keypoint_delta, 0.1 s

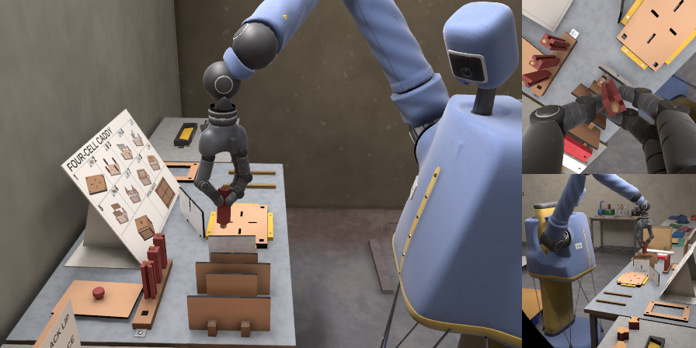R -79 465 877, -1 100 -1, 83 2 55, 5, tips 0 -15 174, 15 21 178, -15 6 173. Base. Camera 671, 0 42 91, 100 -1 0

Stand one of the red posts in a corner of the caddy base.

R535508540511500501496500501t500519491i500474489m500494498 B500500500
